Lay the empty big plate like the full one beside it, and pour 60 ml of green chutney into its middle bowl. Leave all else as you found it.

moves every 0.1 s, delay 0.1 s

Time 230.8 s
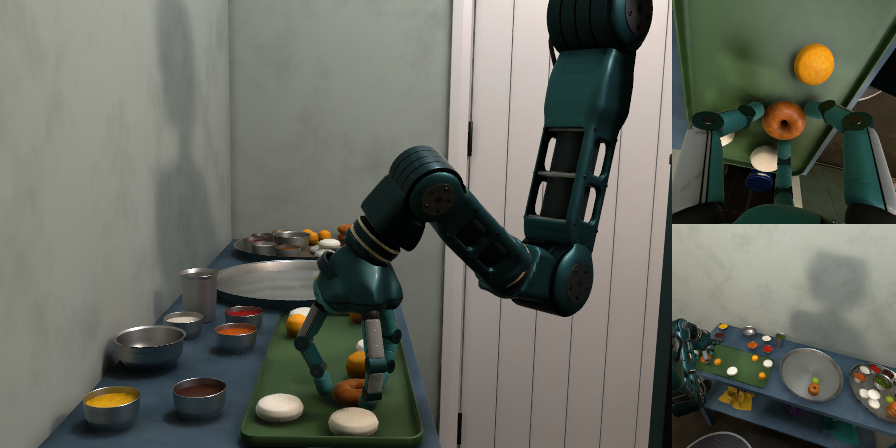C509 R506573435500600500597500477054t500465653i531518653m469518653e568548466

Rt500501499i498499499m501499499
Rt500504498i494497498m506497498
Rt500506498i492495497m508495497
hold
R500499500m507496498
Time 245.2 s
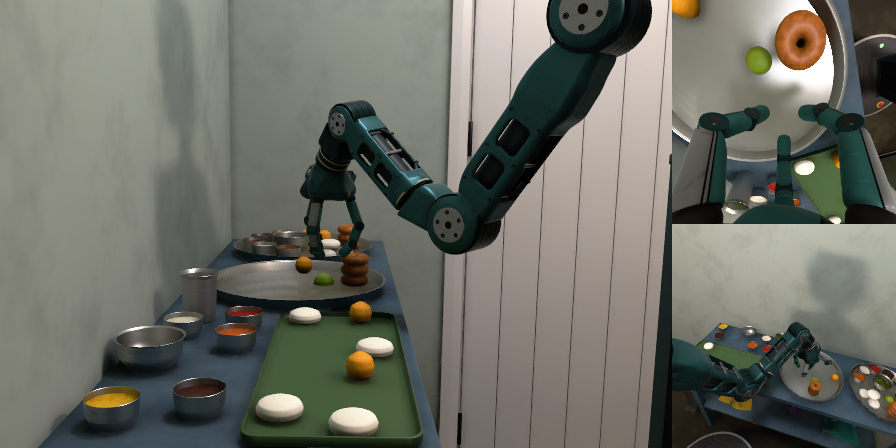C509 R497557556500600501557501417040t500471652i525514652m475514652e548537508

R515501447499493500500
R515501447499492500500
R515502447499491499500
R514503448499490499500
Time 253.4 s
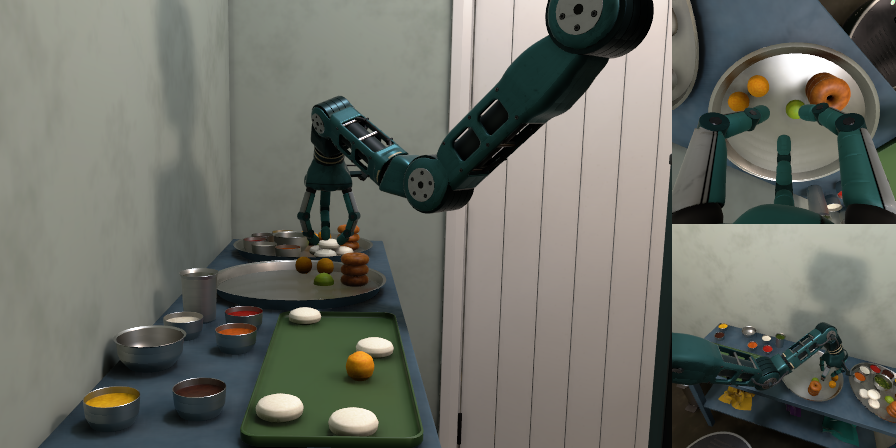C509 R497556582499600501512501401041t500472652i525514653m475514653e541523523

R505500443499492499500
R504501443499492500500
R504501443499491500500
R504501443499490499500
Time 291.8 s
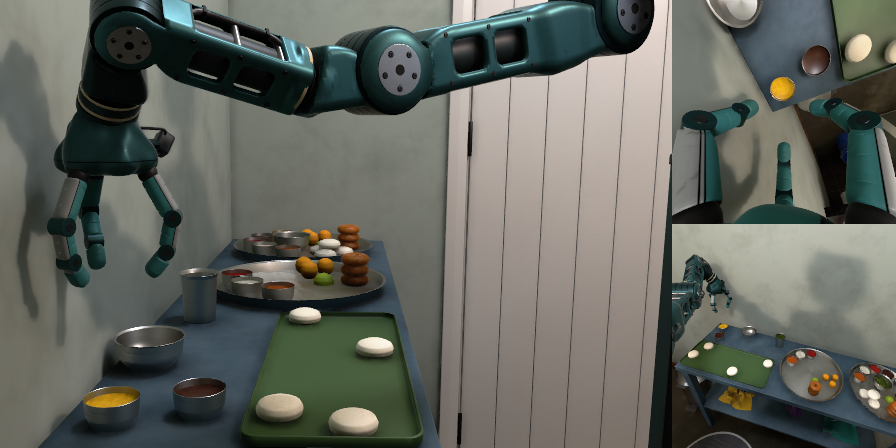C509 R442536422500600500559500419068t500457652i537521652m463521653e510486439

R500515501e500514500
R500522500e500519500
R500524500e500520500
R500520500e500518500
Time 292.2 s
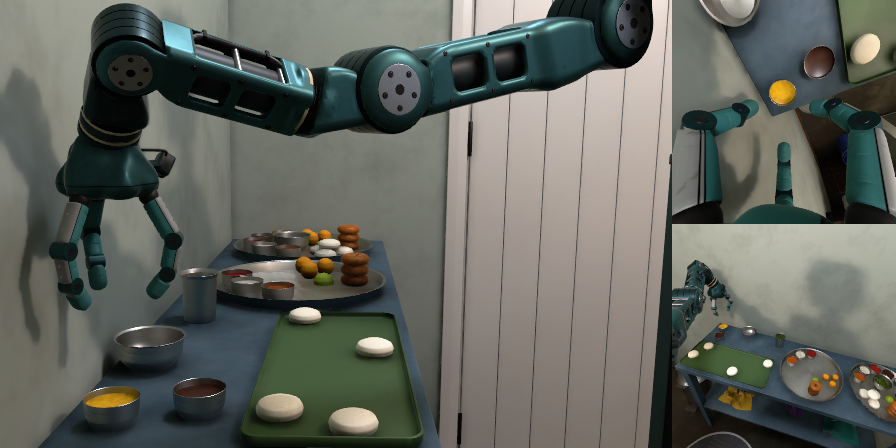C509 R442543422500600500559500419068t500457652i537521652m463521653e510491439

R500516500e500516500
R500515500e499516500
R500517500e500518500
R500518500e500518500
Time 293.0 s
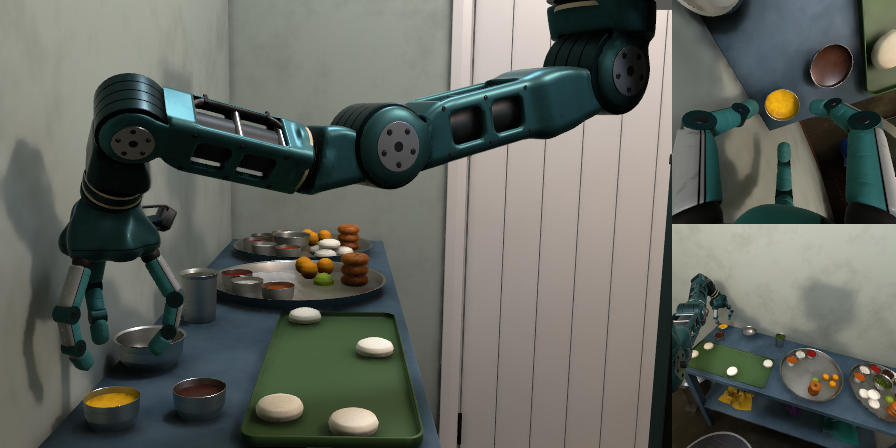C509 R442557422500600500559500419068t500457652i537521652m463521653e510505439

R500517500e500518500
R500513500e499517500
R500506500e499511500
hold
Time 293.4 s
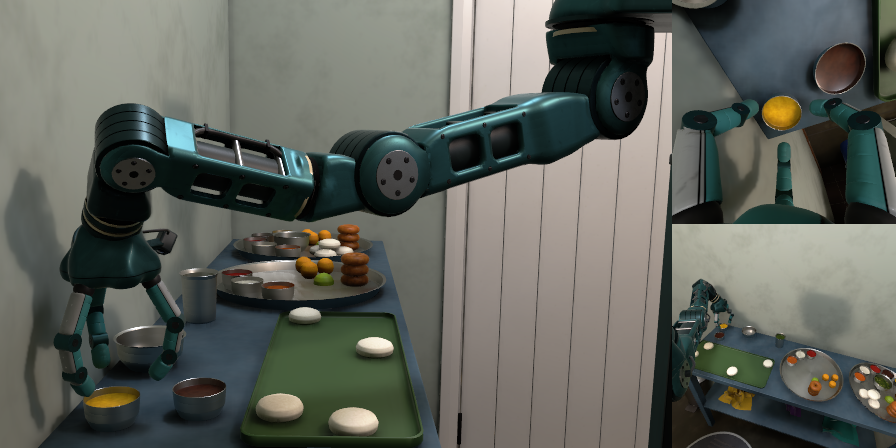C509 R442564422500600500559500419068t500457652i537521652m463521653e510513439

hold
hold
hold
R500506500
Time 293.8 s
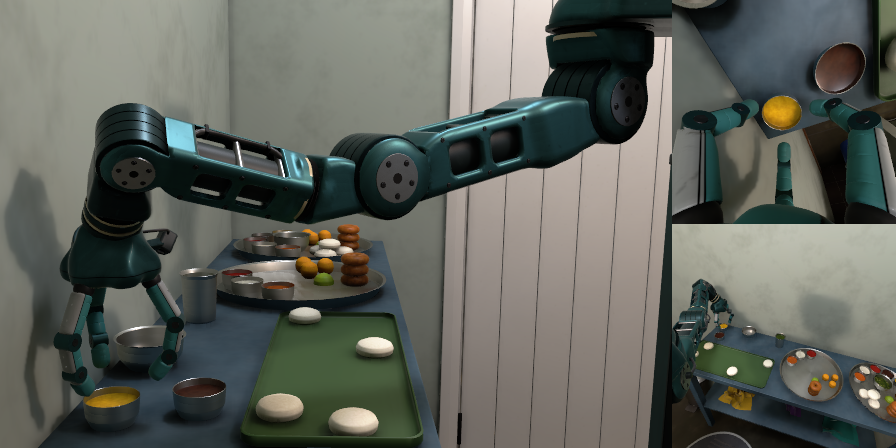C509 R442563422500600500559500419068t500457652i537521652m463521653e510514439

R500511500
R499516500
R499517499
R499514499
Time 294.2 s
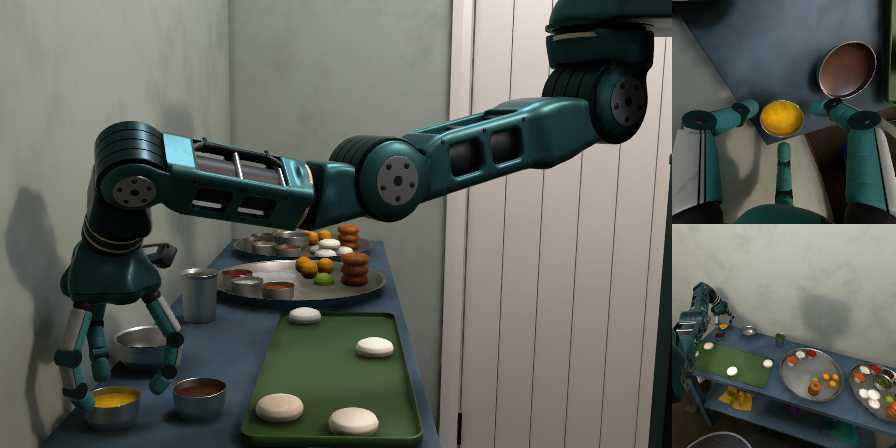C509 R442568422500600500559500419068t500457652i537521652m463521653e510514439

R499510499
R500505500
hold
hold
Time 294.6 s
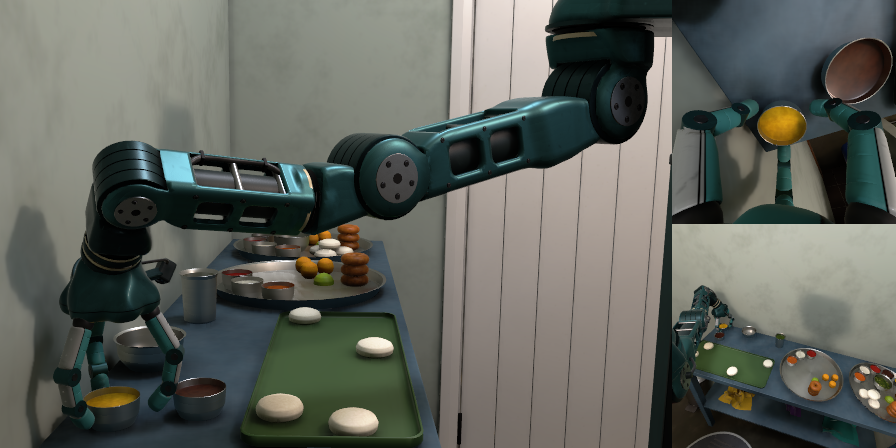C509 R441572422500600500559500419068t500457652i537521652m463521653e510514439

hold
Rt500504500i496498500m505497500
hold
Rt500504500i496498500
Rt500504500i496498500m505497500
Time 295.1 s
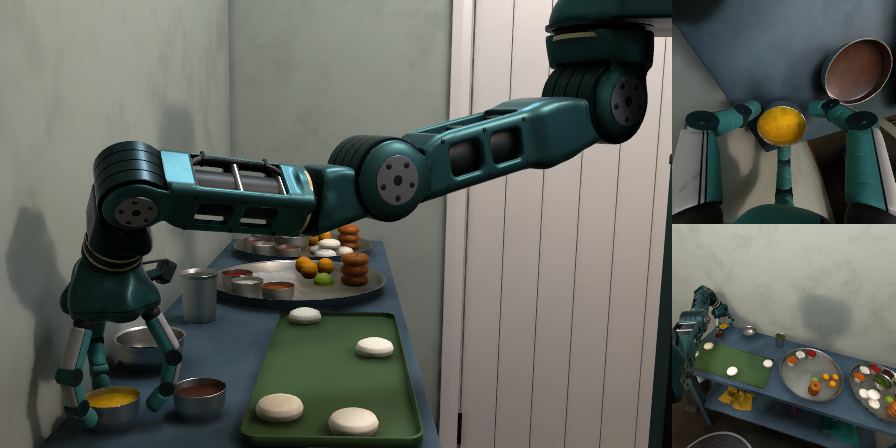C509 R442572422500600500559500419061t500461652i534520652m467519653e510514439

Rt500504500i496498500m505497500
Rt500504500i496498500m505497500
Rt500499500i496498500m500500499
Ri496498500
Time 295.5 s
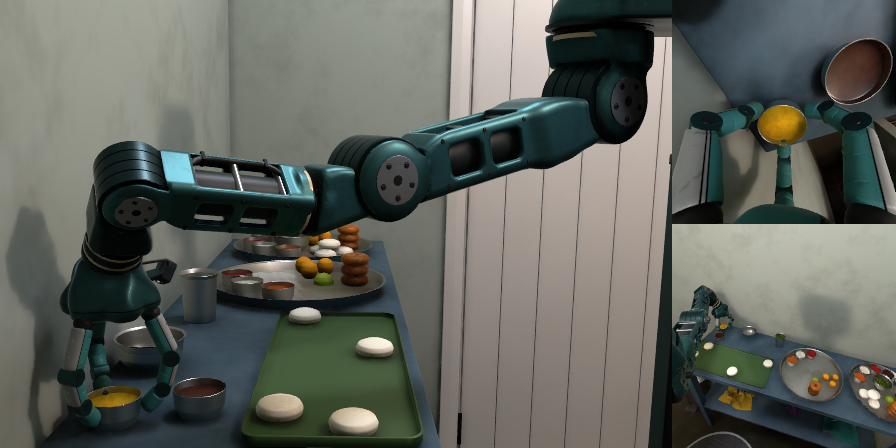C509 R441572422500600500559500419053t500464652i530517652m471517653e510514439

Rt500502500i498499500m503498499
Rt500507499i495497498m508495498
Rt500510498i491495497m512493497
Rt500510497i489494496m512493496
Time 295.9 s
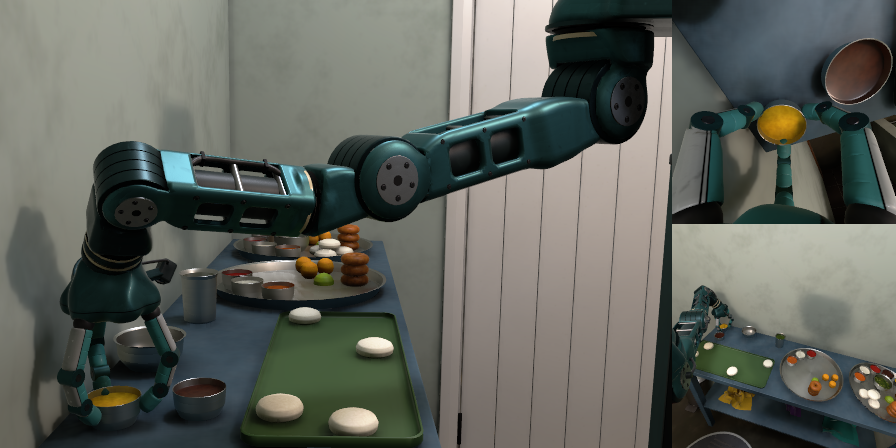C509 R441572422500600500559500419050t500464653i528516652m472516652e510514439

hold
hold
R500498500
R500494500
R500487501
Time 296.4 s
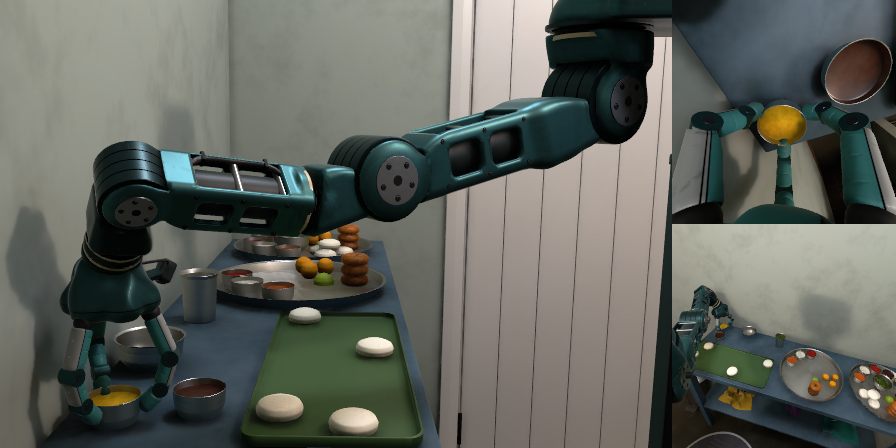C509 R442572422500600500559500419049t500465652i527516652m472516652e510514439

R501481503
R504478508500498500500
R509479516500495500500
R515484526500493499500
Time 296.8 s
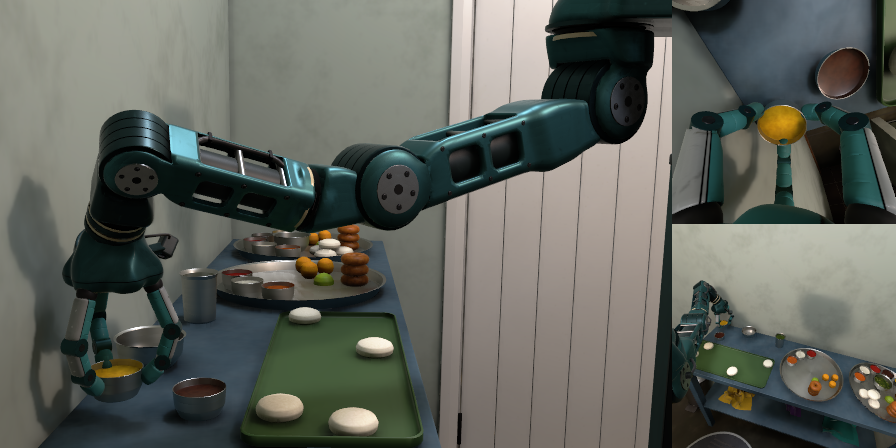C509 R442564424500600500561500421049t500465652i527516652m472516652e511517440

R521489535500491499500
R523492543500490500500
R525495548501490500500
R524497552501490500500
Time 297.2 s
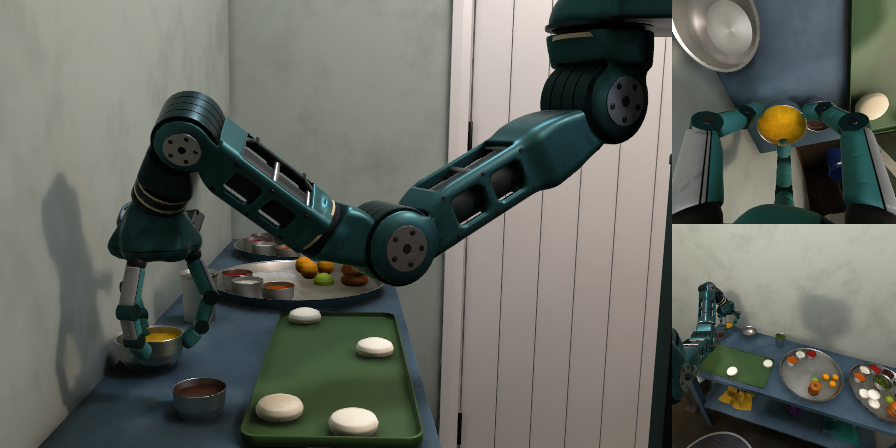C509 R451559439500600499570500429049t500465652i527516652m472516652e515534448

R523499553500491500500
R520499554500494500500
R517499555500496499500
R514500556m512494496
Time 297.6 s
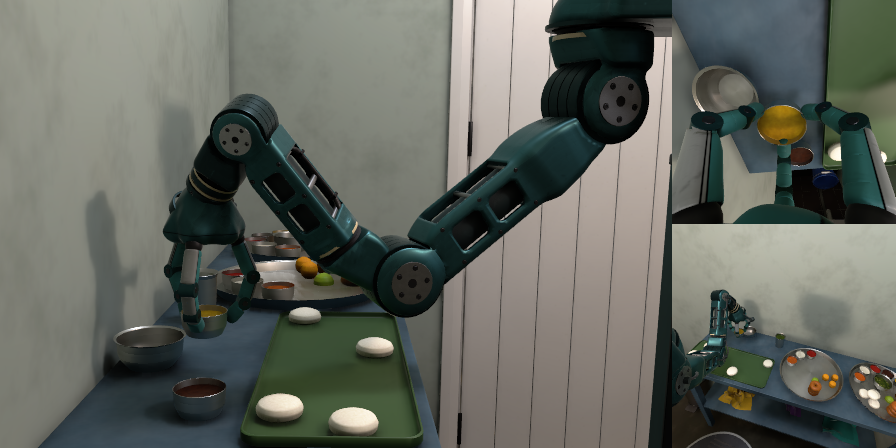C509 R460559462499600500578500437049t500465652i527516652m472516652e520547460

R512500557m512494496
R510500557501502500500m512494496
R508500557501504500500m512495496
R507500557500506500500m512495496
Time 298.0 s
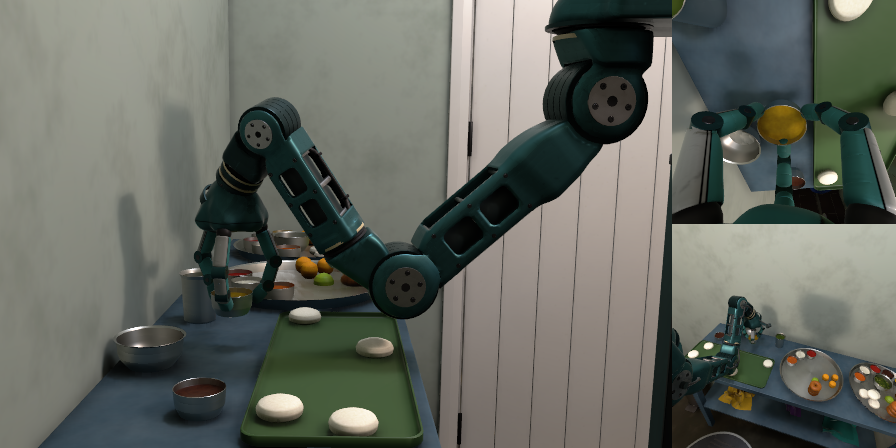C509 R465559485500600500578500437049t500465652i527516652m472516652e521551474

R507499557500508500500i491494497m512495496
R507499558501509500500m513495496
R506499557501511500500m513495496
R507500557500512500500m513495496
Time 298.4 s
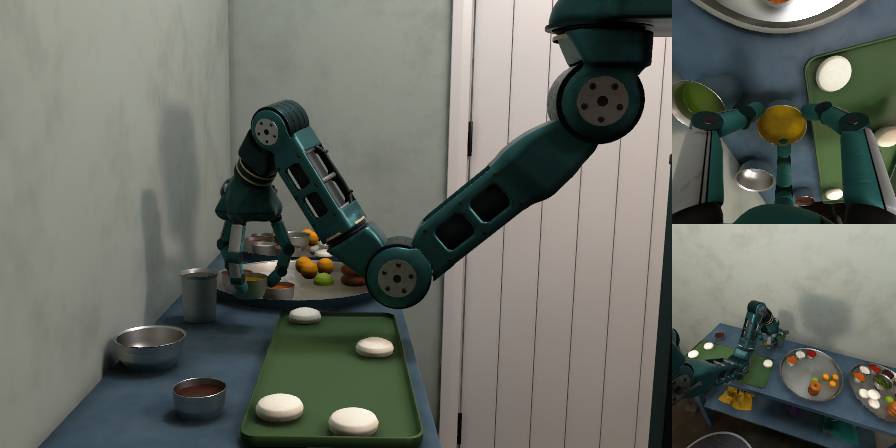C509 R468559509500600500570500428049t500465652i527516652m472516652e522551487

R508500557500513500500m513495496
R508500558501513500500m513495496
R507499557501513500500m513495496
R507499557501514500500m513495496
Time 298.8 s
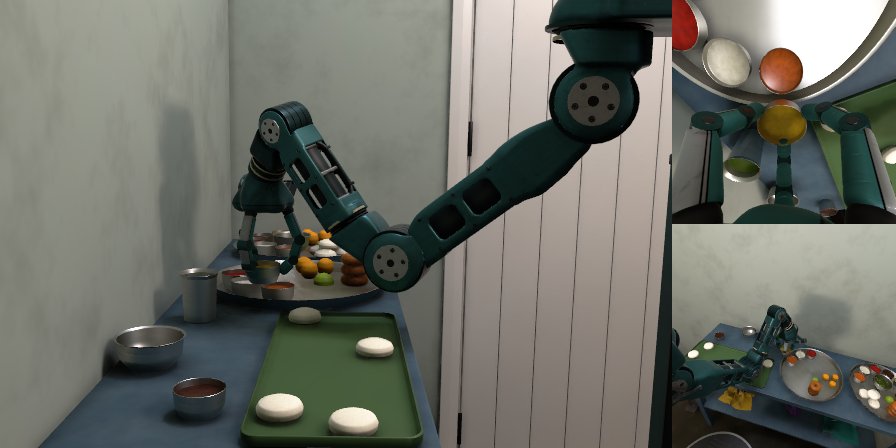C509 R471559533500600500555500417049t500465652i527516652m472516652e523549500

R506499557500514500500m513495496
R504500557500513500500m513495496
R502499557501513501500m513495496
R500499557501513501500m513495496
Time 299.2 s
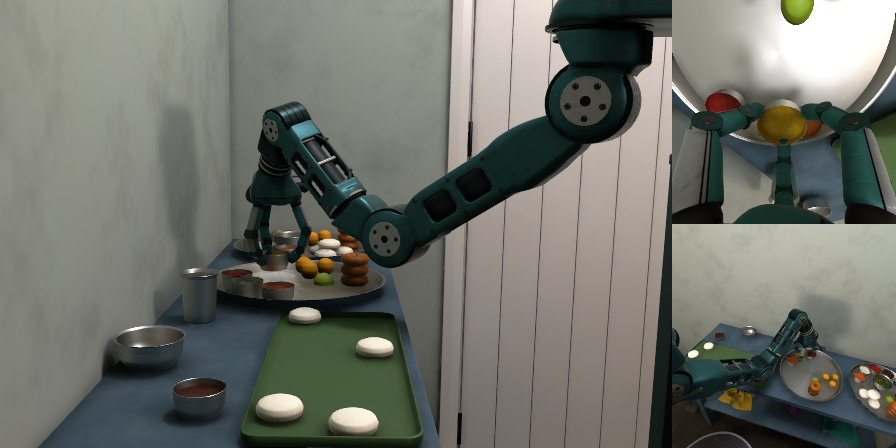C509 R473559557501600499538499408049t500465652i527516652m472516652e524543513

R498500557501512500500m513495496
R496502556501510500500m513495496
R494504552501509501500m513496496
R494508544501508501500m513496496
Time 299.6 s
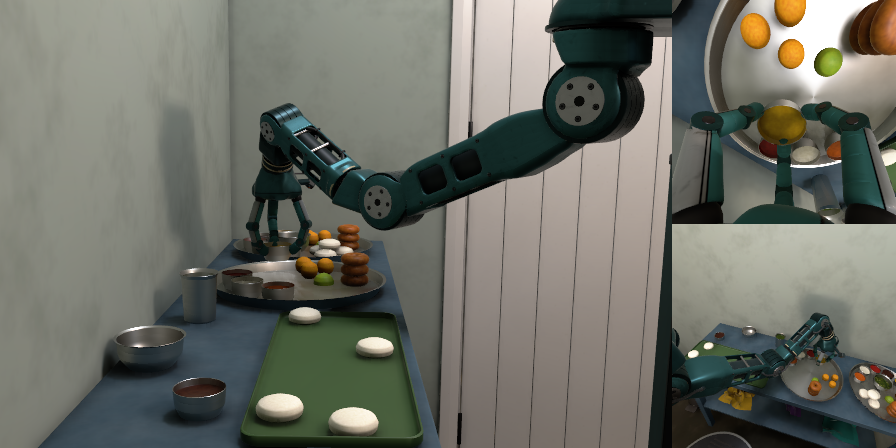C509 R472560581501600499522499403049t500465652i527516652m472516652e523530525

R494513535501506500500m513496496
R495517524501504500500m513496496
R496520512i490494497m513496496
R498519504m513496496
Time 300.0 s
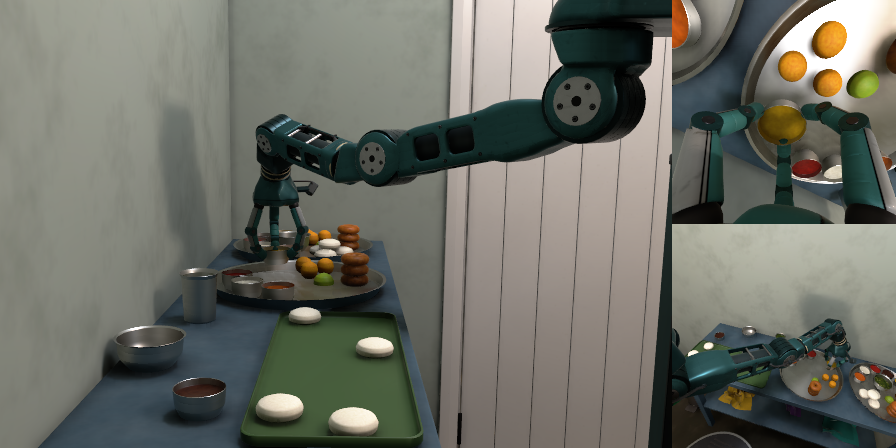C509 R471566594501600499514499401049t500465652i527516652m472516652e522514533

R499515501501500501500m513496496
R499509500m513496496
Rm513496496
Rm513496496
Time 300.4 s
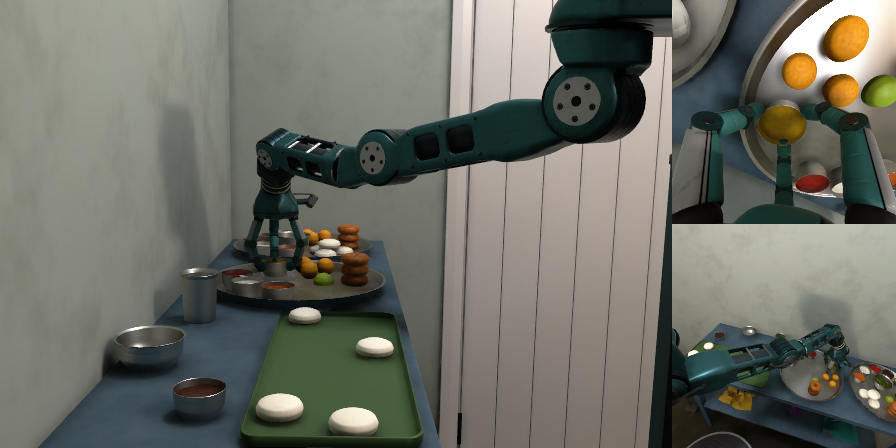C509 R470571595500600500514500401049t500465652i527516652m472516652e522514533

Rm513496496
Rm513496496
Rm513496496
Rt500507498i492495497m510497497
R500500500t500503499i497498499m504499499
R499499501t500499500i501500500m499500500
Rt500499500
R499499501t500498500i501501500m499501500
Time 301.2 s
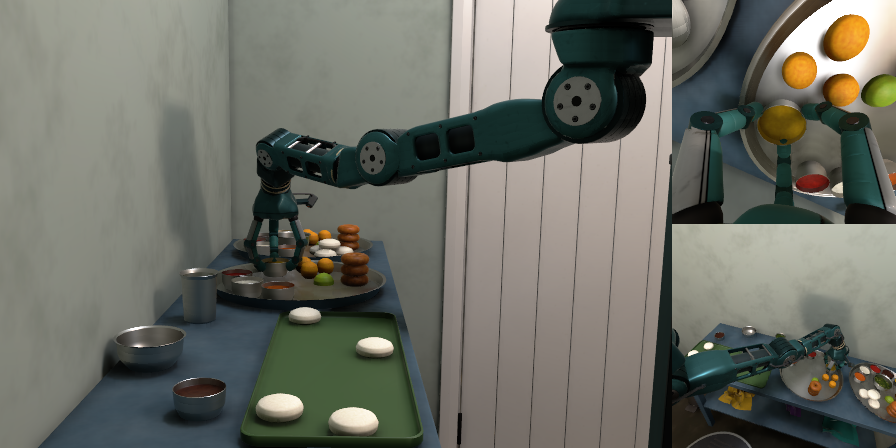C509 R470571595500600500514500401051t500464652i528516652m471516652e522513533

R500498501t500498500i502501500m498501500
R500497500t500497500i503502500m497502500
R500491500t500498500
R500484499t500500499i504502500m497502500
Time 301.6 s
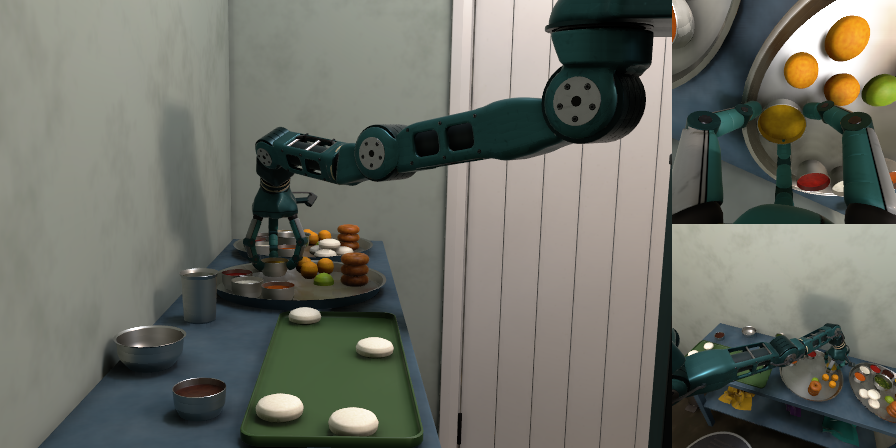C509 R470570595500600500514500401056t500461652i530517652m469518652e522512534

R500477493500499500500t500501500
R500477484500498500500
R499482469500497500500t500500501
R497489455500495499500
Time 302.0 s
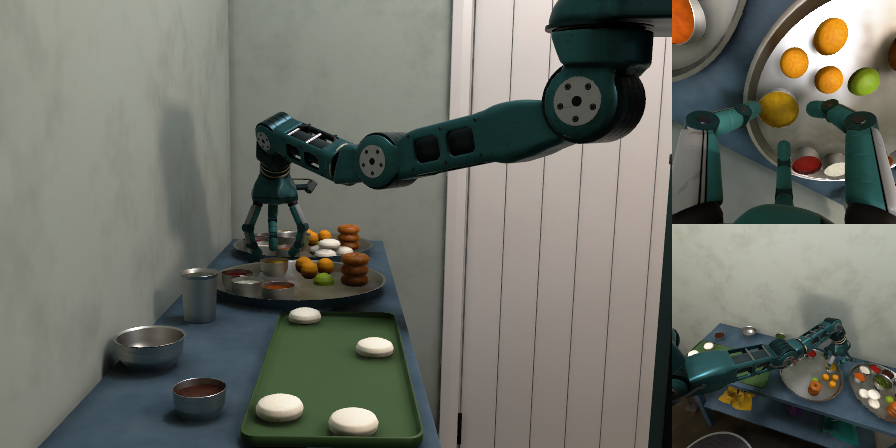C509 R470562592500600500515500401061t500461652i534519652m466519652e522516532

R497496445499494499500
R497499443499493499500
R498500443499492500500
R497500443500492500500
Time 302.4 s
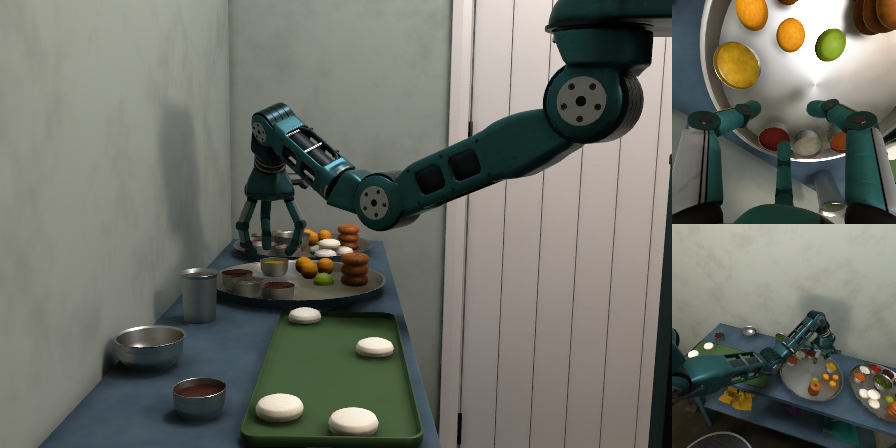C509 R469559572500600500523500403062t500461653i534520652m466520652e521532521

R497500442500492499500
R497500442499491499500
R497500443499491499500
R497501443499491500500
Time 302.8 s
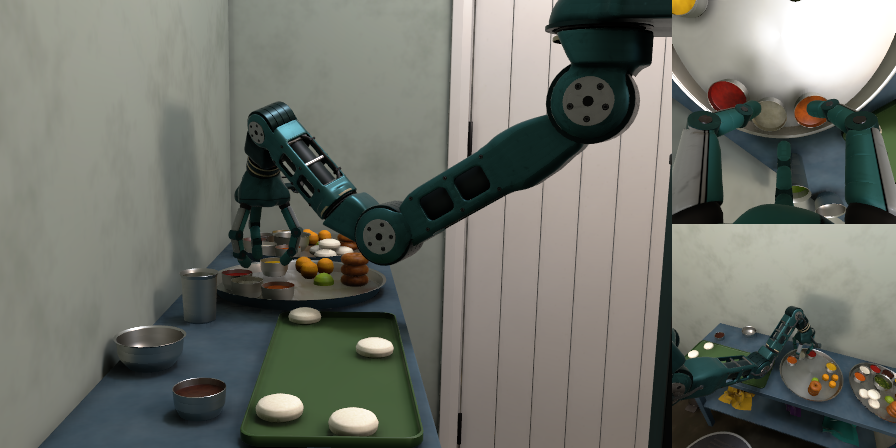C509 R468559548500600501535501406062t500461653i534520652m466520652e521542508

R497500443499490500500
R498500443499489499500
R497500443500489499500
R497500444500489500500
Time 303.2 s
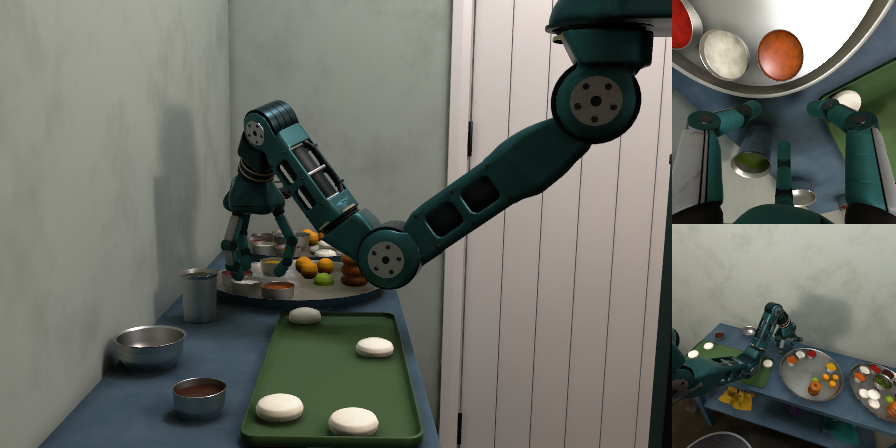C509 R467559524500600500548500412062t500461653i534520652m466520652e521548496

R497500444499489500500
R498500444499489500500
R498500443500488500500
R498501443500488500500
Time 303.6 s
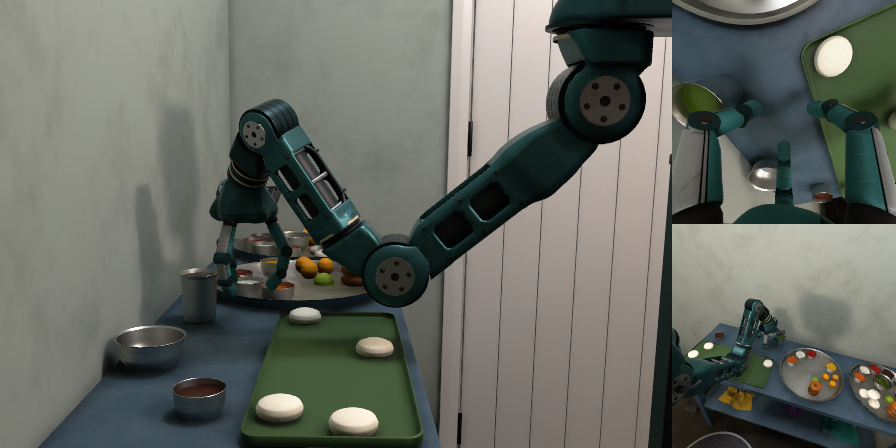C509 R466559501500600500561500421062t500461653i534520652m466520652e521550483

R497500444499488499500
R497500444499488499500
R497500444499488500500
R497500443500488500500
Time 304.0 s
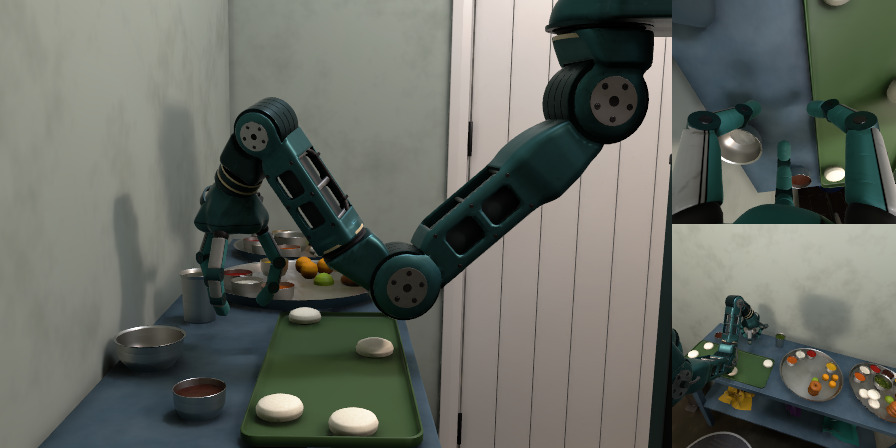C509 R465559477500600500574500433062t500461653i534520652m466520652e521551470

R497500443500488500500
R498500443499488500500
R498500444499489500500
R497500445499489501500
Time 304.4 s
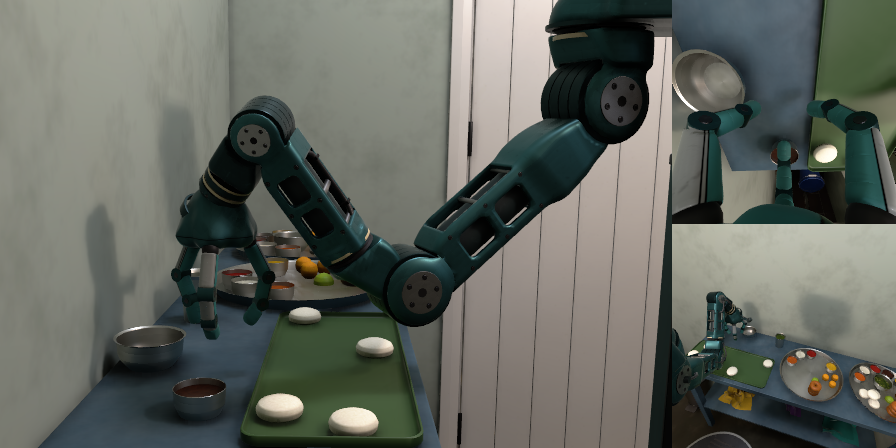C509 R464559453500600501585500447062t500461653i534520652m466520652e522549458

R498503450500491501500
R498505458500492500500
R499508474
R499510489499498500500
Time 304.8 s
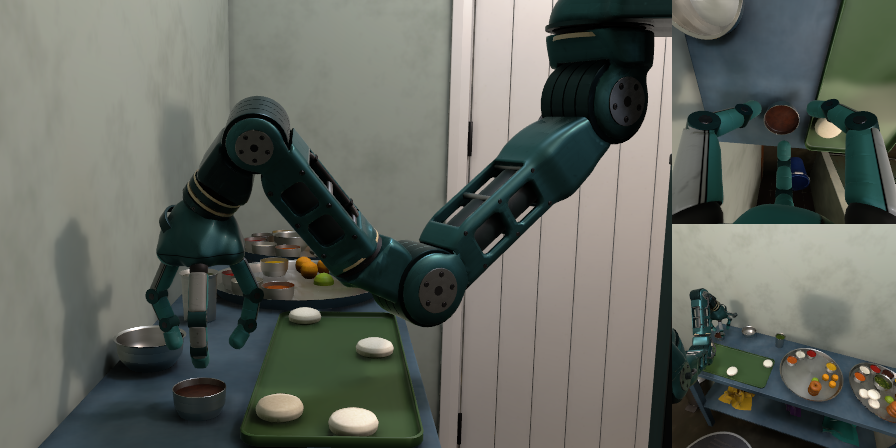C509 R463561432500600501591500459062t500461653i534520652m466520652e524546447

R500508498
R500504500
R500502500
R500501500
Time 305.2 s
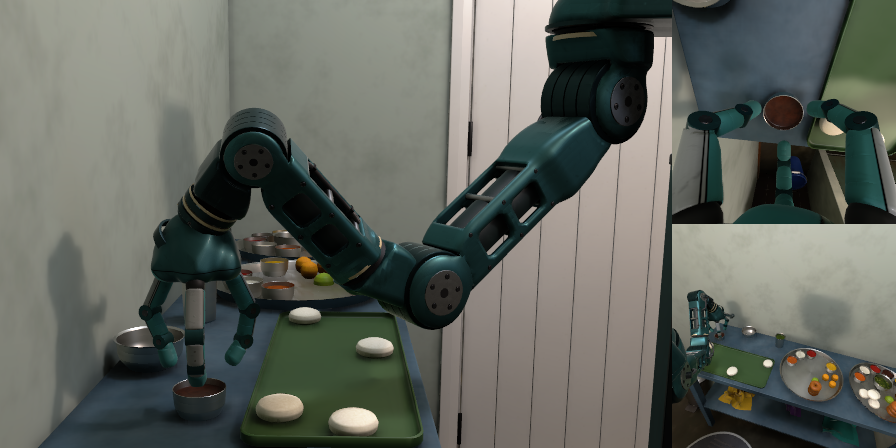C509 R463564429500600500592500461062t500461653i534520652m466520652e525546447

hold
hold
R500504500t500497500i503502500m497502500
R500510500
R500515500
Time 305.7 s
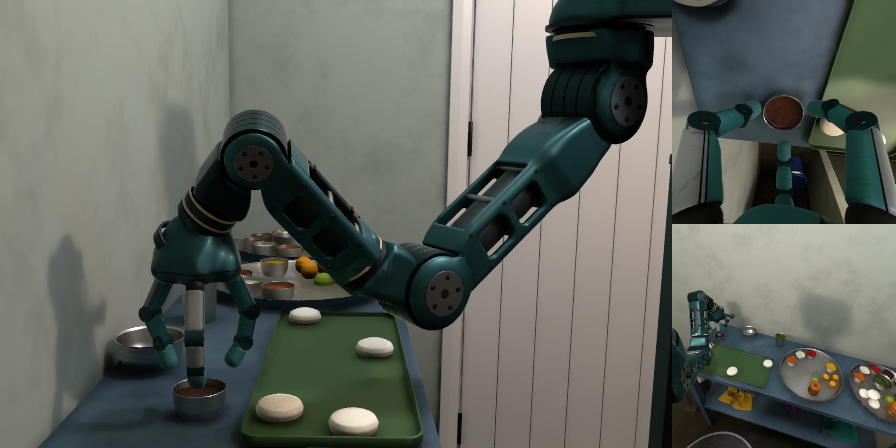C509 R463564429500600500592500461063t500460653i535520652m466520652e525547447

R499516499
R499513499
R500510500
hold
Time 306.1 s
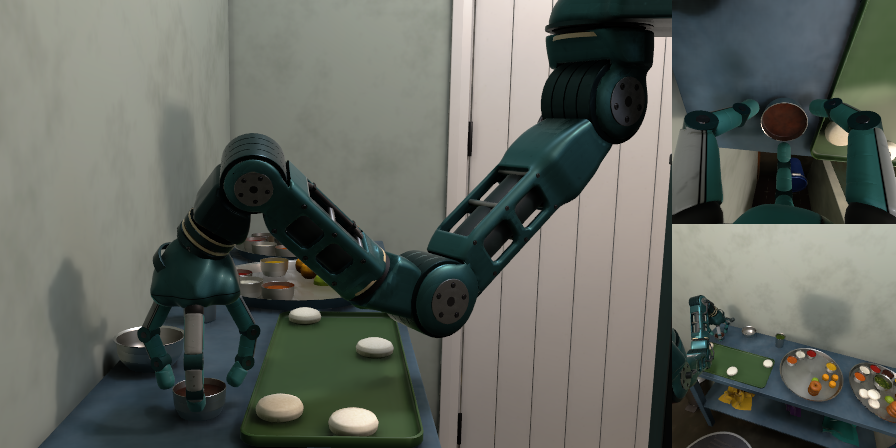C509 R462570429500600500592500461068t500458653i537521652m463521652e527549448

R500501500
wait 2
Rt500503500i498499500m502499500
Rt500506500i496498500m504498500
hold
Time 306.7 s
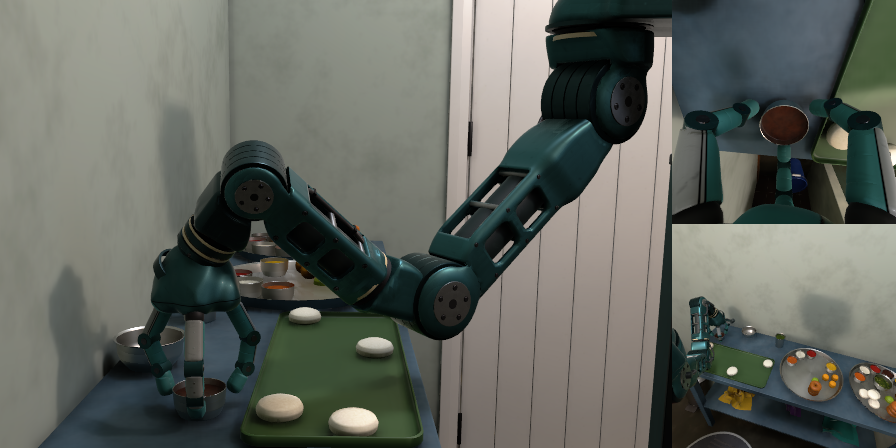C509 R463572429500600500592500461067t500458653i537521652m464521652e527550448

Rt500506500i496498500m504498500
Rt500506500i496498500m504498500
Rt500506500i496498500m504498500
Rt500506500i496498500m504498500
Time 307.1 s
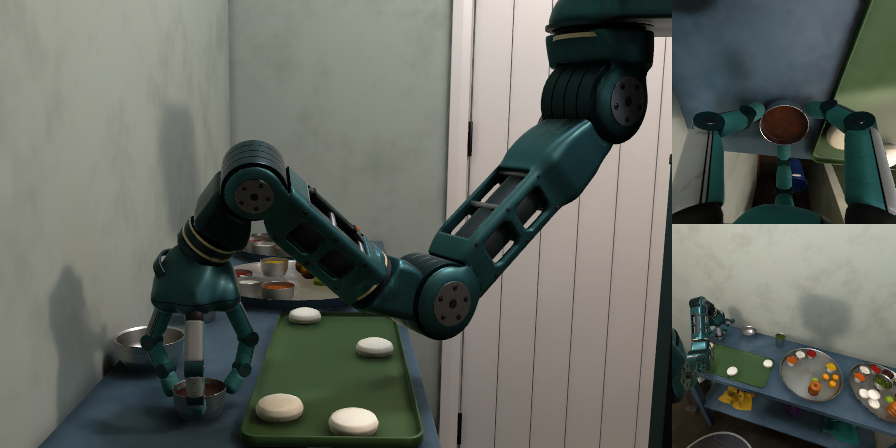C509 R463572429500600500592500461055t500466653i532518652m468518652e527550448

Rt500501499i496498500m500500501
Rt500503499i497498499m503498499
Rt500507498i493496498m508495498
Rt500510497i489494496m512493496
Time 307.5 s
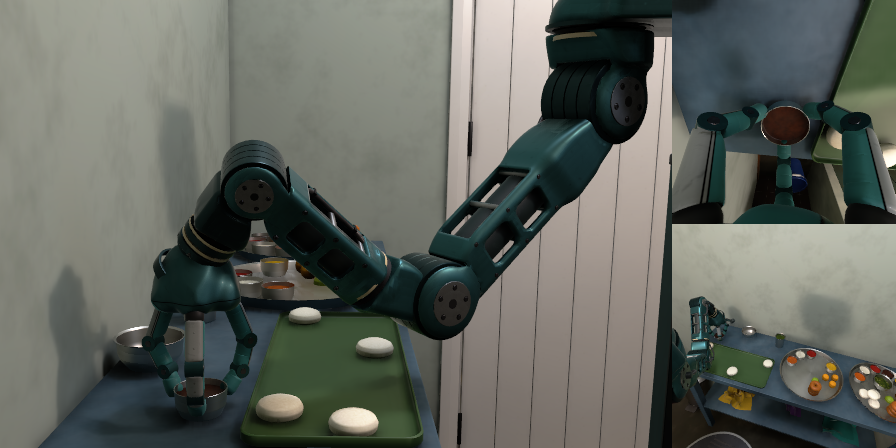C509 R463572429500600500592500461051t500469653i530517653m469518653e527550448

Rt500510497m512493496
hold
hold
hold
R500496500
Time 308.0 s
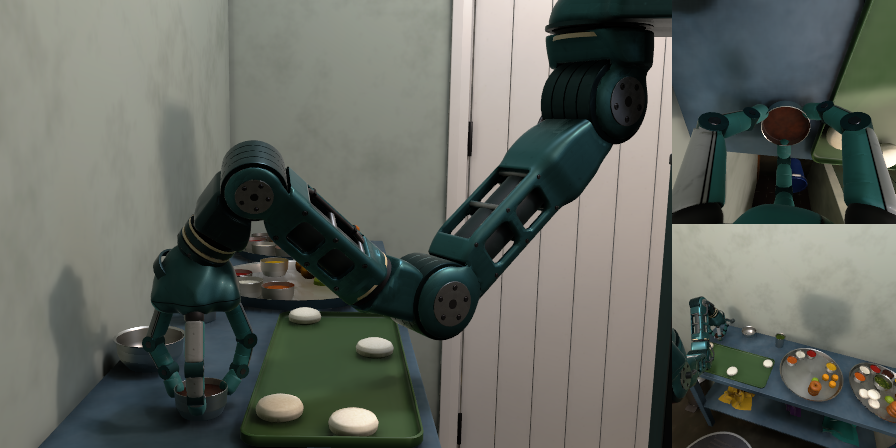C509 R463572429500600500592500461049t500470653i529517652m470517652e527550448

R500490500
R500481501
R499475504
R498471508
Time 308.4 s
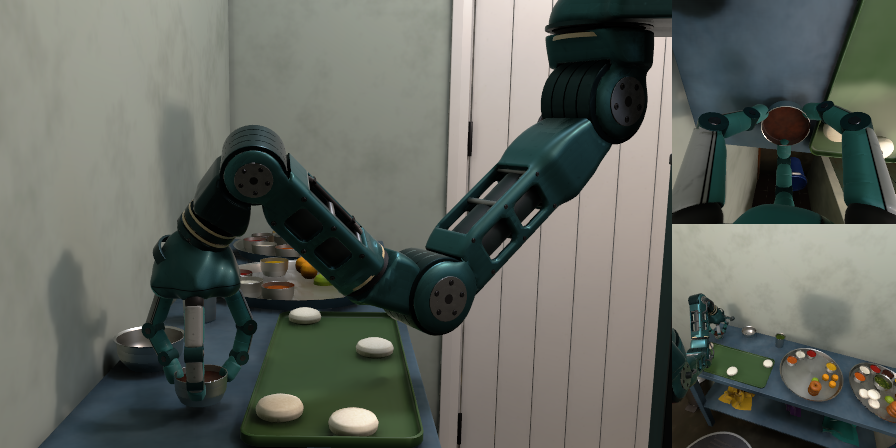C509 R462566429500600500592500461049t500470653i529517652m470517652e526548447

R497470512500501500500
R496472517
R494475523500502500500
R493478529500503500500
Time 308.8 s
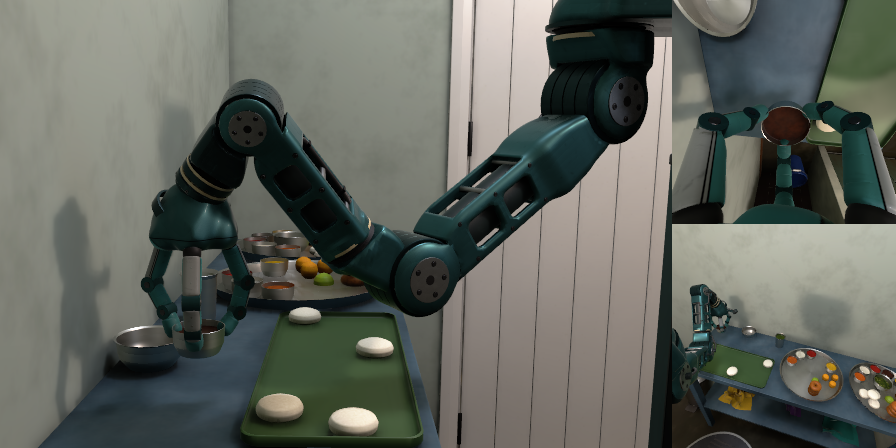C509 R461555435500600500591500460049t500470653i529517652m470517652e521543448

R492482534500504500500
R491486539500504500500
R491490544500505500500
R490493550500506500500
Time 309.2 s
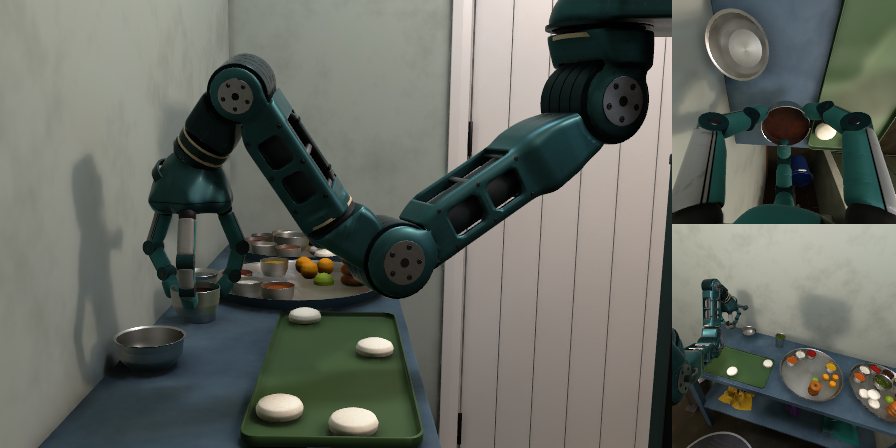C509 R457548450500600500589500455049t500470653i529517652m470517652e516539454

R490496554501507500500
R491498556501508500500
R492500557500508500500
R493500557500509500500
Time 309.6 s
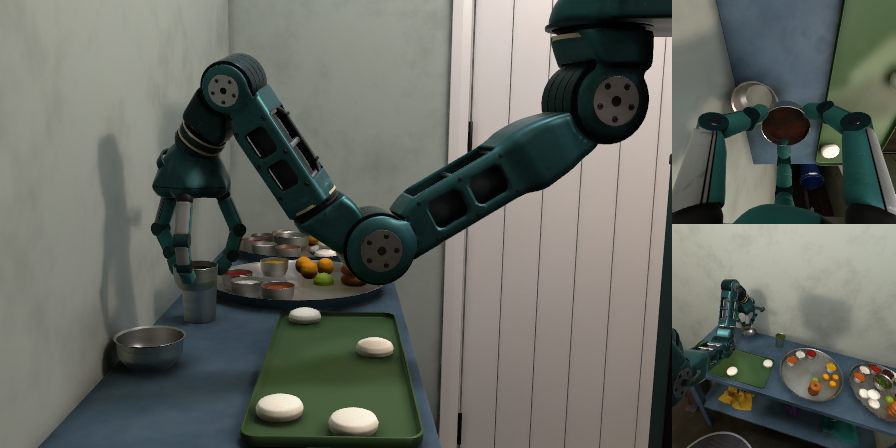C509 R453546472500600500584500445049t500470653i529517652m470517652e512538466

R494500558500510500500
R496499558500510500500
R497499558500511500500
R498500558501511500500
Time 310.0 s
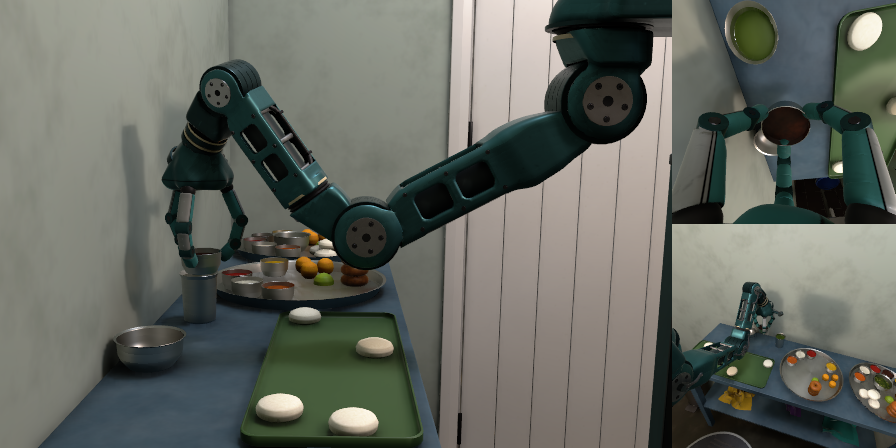C509 R451546496500600499575499434049t500470653i529517652m470517652e510536481

R498500558501511501500
R500499558501512501500
R501499558501512501500
R502499559501512501500
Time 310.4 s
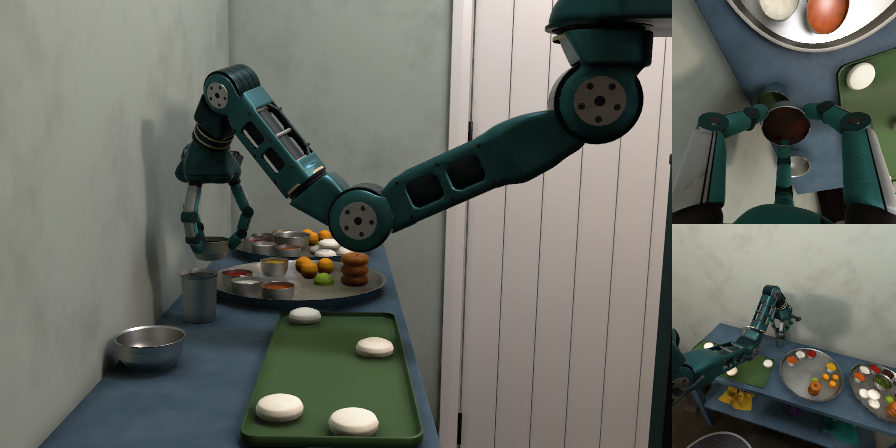C509 R451546521500600500563500422049t500470653i529517652m470517652e510533494

R502499559501512501500
R503498559501513501500
R504499559501513502500
R506500556501513502500
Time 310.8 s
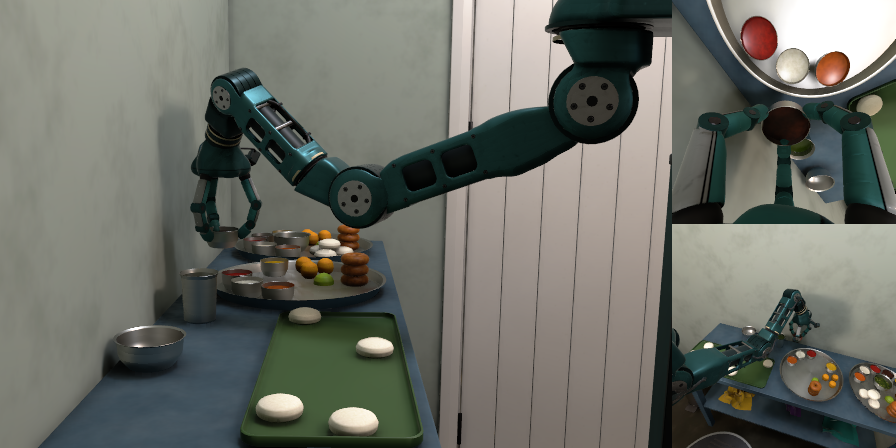C509 R452546545499600501548501412049t500470653i529517652m470517652e511527507

R507502553501512502500
R507504547501511501500
R506508541501509501500
R506512534501508501500
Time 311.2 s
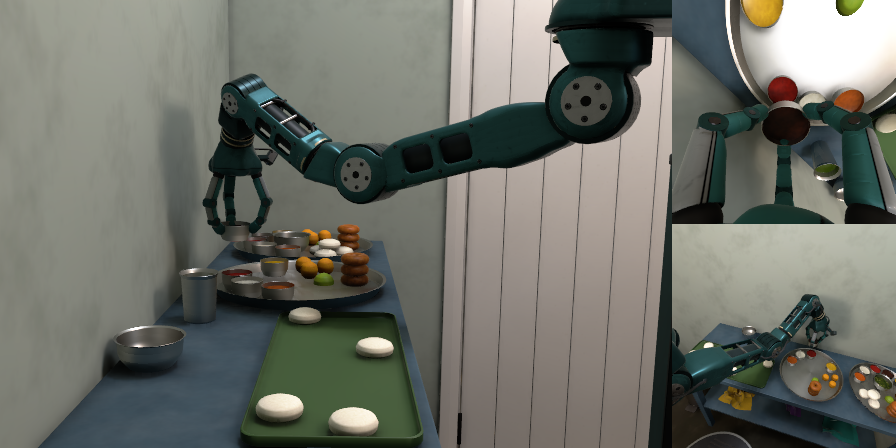C509 R454548567498600502533502406049t500470653i529517652m470517652e513519518

R506515530501507501500
R506518526501506501500
R505523522501506500500
R504527516500504500500
